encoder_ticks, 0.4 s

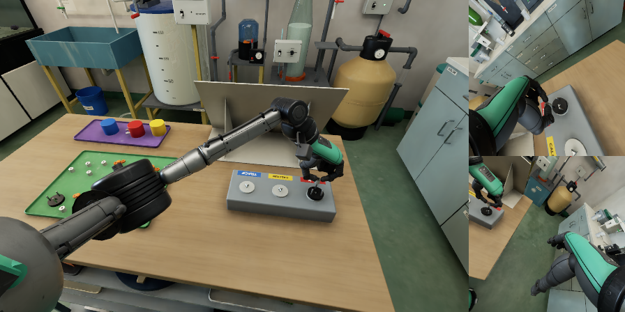R joints 36 112 -26 137 85 -54 43, 381 -321 257, -1 0 -100, 100 0 -1, 96, tips 15 -12 123, 21 106 124, 4 106 125, -13 107 122, -28 104 102. L joints 59 11 -53 71 67 -71 -32, 537 -59 95, 0 1 -100, -26 97 1, 3, tips 17 -34 107, 18 -57 108, 7 -45 63, -10 -43 56, -22 -42 51. Torso joints 327. Base. Head 17 39. Camera 103 25 531, 71 23 -67, 30 -96 -1
2453,3325,1752,3601,3012,1438,2543,96,15,-12,123,21,106,124,4,106,125,-13,107,122,-28,104,102,2720,2175,1441,2856,2811,1244,1682,3,17,-34,107,18,-57,108,7,-45,63,-10,-43,56,-22,-42,51,327,0,0,2048,2244,2492

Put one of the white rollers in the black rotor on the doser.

2454,3325,1752,3602,3012,1438,2543,96,15,-12,123,21,106,124,4,106,125,-13,107,122,-28,104,102,2715,2173,1439,2853,2808,1250,1680,0,18,-41,103,20,-50,105,7,-45,63,-10,-42,56,-21,-41,51,327,0,0,2048,2243,2492
